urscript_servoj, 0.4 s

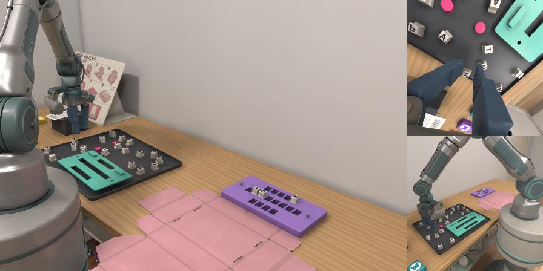R joints -58 41 100 0 40 -58, 333 476 835, 0 -2 -100, -90 -44 1, 25. Torso joints 145. Base. Camera -66 -869 1371, 55 74 -38, 81 -59 2
servoj([-1.0050, 0.7193, 1.7373, -0.0065, 0.6973, -1.0191])
rq_move(184)
set_torso([0.145])
set_base([0.000, 0.000, 0.0000])

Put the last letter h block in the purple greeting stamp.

servoj([-1.0443, 0.7880, 1.6770, 0.0125, 0.6807, -1.0037])
